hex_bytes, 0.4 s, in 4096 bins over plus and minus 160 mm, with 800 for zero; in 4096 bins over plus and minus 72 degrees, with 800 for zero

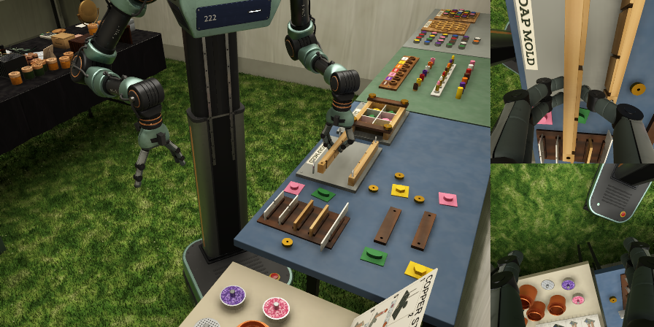R -267 690 1031, 0 100 0, 69 -1 72, 126, tips 0 -75 146, 12 74 147, -12 74 147. L 277 773 1266, -3 100 2, 86 4 -52, 14, tips 0 16 144, 12 -15 145, -12 -15 145. Base. Camera 881, -2 55 84, 100 4 0

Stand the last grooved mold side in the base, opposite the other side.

80980C7FA800800800000800800800800800800800800800B3258B834800800800FFF800800800800800800800800800800800800
